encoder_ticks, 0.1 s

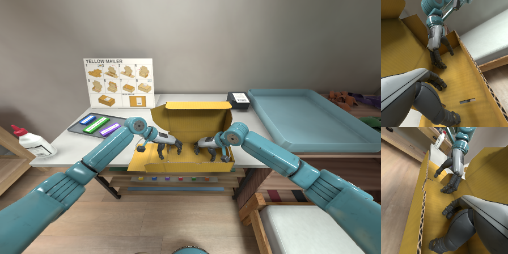R joints 51 29 -57 95 56 -62 -6, 494 -68 916, 0 0 -100, 55 84 0, 65, tips 15 6 124, 21 86 125, 4 86 125. L joints 48 25 -43 81 71 -73 -32, 501 96 917, -12 -6 -99, -39 92 -1, 68, tips 15 -5 124, 21 -87 125, 4 -90 125. Torso joints 366. Base. Head 0 42. Camera 131 0 1429, 74 0 -67, 0 -100 0
2625,2379,1398,3126,2687,1341,1981,65,15,6,124,21,86,125,4,86,125,2594,2331,1557,2975,2858,1221,1684,68,15,-5,124,21,-87,125,4,-90,125,366,0,0,2048,2047,2526

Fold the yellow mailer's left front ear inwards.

2623,2373,1391,3111,2684,1339,1978,70,15,6,124,21,90,125,3,92,126,2547,2401,1550,3110,2829,1221,1687,68,15,-6,124,21,-87,125,4,-90,126,365,0,0,2048,2049,2527
